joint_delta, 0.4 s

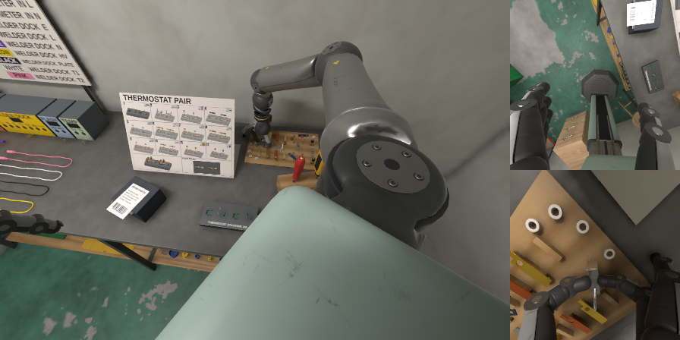R joints 90 66 -123 66 -56 12 104, 498 -606 9, 4 -1 -100, 98 -17 4, 7, tips 0 -14 129, 23 85 142, 0 10 131, -23 91 138. L joints 146 28 -110 121 -71 46 -88, 398 102 403, 0 0 -100, 0 -100 0, 126, tips 0 76 145, 23 -74 147, 0 -74 147, -23 -74 147. Torso joints 778. Base. Head -52 52. Camera 101 -61 677, 38 -48 -79, -79 -62 0

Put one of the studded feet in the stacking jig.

R541524509532453485487493t500506497i500493503m500492495r500490506 L500501500501500500500500 B500500500
